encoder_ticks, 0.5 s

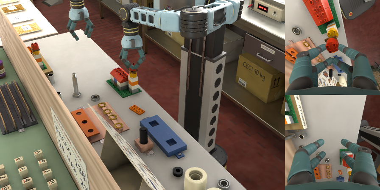R joints 110 76 -104 119 -83 93 58, 406 -316 197, 0 0 -100, -96 29 0, 40, tips 19 -28 131, 19 28 131, -19 27 131, -19 -27 131. L joints 97 13 -98 107 -91 92 -123, 384 4 151, 12 17 -98, -81 58 0, 24, tips 19 19 130, 19 -21 131, -19 -5 125, -19 5 125. Torso joints 757. Base. Camera 1256 957 899, -57 -59 -57, -71 70 -2
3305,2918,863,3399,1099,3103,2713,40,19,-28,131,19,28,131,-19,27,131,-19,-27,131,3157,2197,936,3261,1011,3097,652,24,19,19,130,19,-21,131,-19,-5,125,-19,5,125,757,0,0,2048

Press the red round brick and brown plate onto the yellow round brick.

3305,2918,863,3399,1099,3103,2713,40,19,-28,131,19,28,131,-19,28,131,-19,-27,131,3146,2186,931,3269,999,3083,685,10,19,-8,117,19,21,105,-19,18,110,-19,-17,110,757,0,0,2048
